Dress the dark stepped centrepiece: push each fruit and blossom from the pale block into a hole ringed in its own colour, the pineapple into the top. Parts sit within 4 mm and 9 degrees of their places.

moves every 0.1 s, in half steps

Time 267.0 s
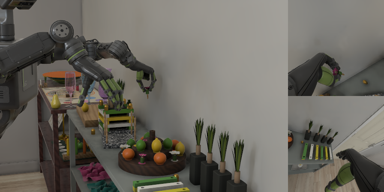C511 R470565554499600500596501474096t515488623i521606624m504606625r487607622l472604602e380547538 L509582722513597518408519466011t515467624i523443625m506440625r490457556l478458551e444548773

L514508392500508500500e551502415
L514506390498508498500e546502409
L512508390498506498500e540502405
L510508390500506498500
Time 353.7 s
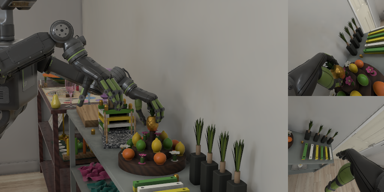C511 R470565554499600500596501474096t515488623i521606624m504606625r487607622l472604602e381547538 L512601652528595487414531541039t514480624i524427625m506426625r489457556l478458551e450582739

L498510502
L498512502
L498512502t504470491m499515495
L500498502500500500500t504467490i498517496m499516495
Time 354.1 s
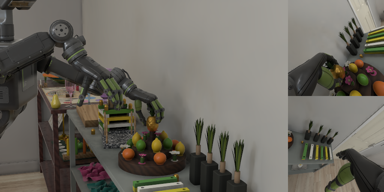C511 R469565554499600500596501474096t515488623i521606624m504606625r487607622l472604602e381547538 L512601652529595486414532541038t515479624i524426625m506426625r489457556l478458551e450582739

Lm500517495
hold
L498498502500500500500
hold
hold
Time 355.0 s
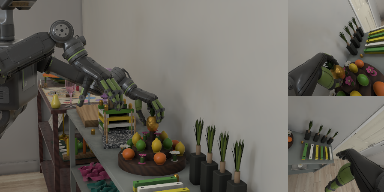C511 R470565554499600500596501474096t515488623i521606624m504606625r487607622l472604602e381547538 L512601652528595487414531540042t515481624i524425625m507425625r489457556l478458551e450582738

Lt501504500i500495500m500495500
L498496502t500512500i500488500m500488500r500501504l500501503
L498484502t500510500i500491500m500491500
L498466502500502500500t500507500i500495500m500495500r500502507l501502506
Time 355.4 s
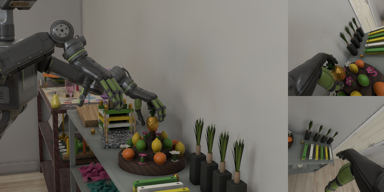C511 R470565554499600500596501474096t515488623i521606624m504606625r487607622l472604602e381547538 L512599652528595487414531540062t515492624i524415625m506414625r490458559l478459554e451582738

L498444502t500501500r500500504l500501503
L498426502m500501500r500499503l500500503
L496412500r500500502l500500502
L490408498r500500502
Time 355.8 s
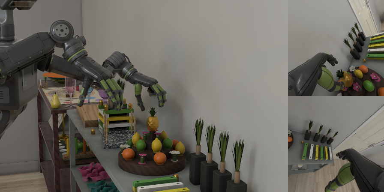C511 R470565554499600500596501474096t515488623i521606624m504606625r487607622l472604602e381547538 L511586652528595487414531541062t515492624i524415625m506415625r490458563l478460557e454575737

L468424493e514458486
L448448487r500501501l501500501e510470488
L444468487
L450484489r500501501
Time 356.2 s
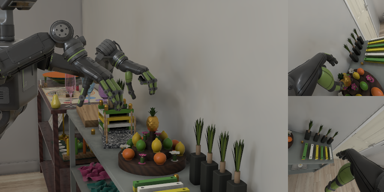C511 R470565554499600500596501474096t515488623i521606624m504606625r487607622l472604602e381548538 L501574649528595487414531541062t515492624i524415625m506415625r490459565l479460559e456568735

L464490491l500501501
L476494494
L488496500
L494498502
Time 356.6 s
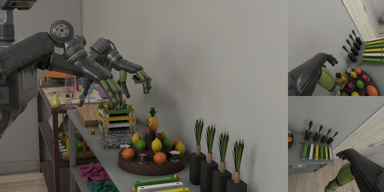C511 R470565554499600500596501474096t515488623i521606624m504606625r487607622l472604602e381548538 L497573647528595487414531541062t515492624i524415625m506415625r490460566l478461560e456568733

hold
hold
hold
hold
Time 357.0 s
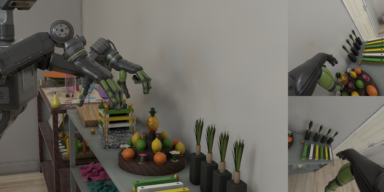C511 R470565554499600500596501474096t515488623i521606624m504606625r487607622l472604602e381548538 L497573647528595487414531541062t515492624i524415625m506415625r490460566l478461560e456568733

hold
hold
hold
hold
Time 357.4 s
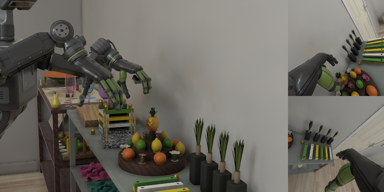C511 R470565554499600500596501474096t515488623i521606624m504606625r487607622l472604602e381548538 L497573647528595487414531541062t515492624i524415625m506415625r490460566l478461560e456568733

done
